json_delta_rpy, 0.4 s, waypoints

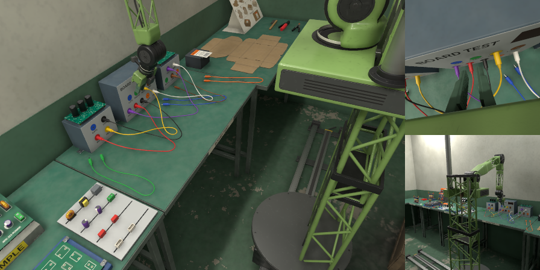R 843 56 134, 50 0 -87, 0 -100 0, 19. Base. Camera 35 852 790, 39 -65 -65, -88 -48 -5

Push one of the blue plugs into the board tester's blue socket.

{"arm": {"position": {"x": -0.1, "y": 0.7, "z": 0.0}, "rotation": {"roll": -0.1, "pitch": 0.0, "yaw": 0.0}}, "base": {"forward": 0.0, "left": -64.0, "turn_left": 0.0}}
